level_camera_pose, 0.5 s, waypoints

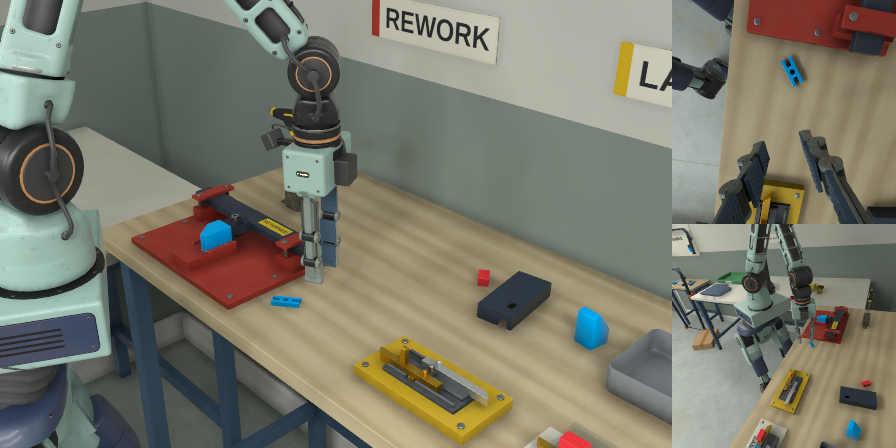R -26 552 969, 1 100 0, 40 0 92, 40. Base. Camera 667, 0 45 89, 100 1 0
R494638492501600500540500592040 B500500500

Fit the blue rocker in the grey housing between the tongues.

R480647508500600501520499598040
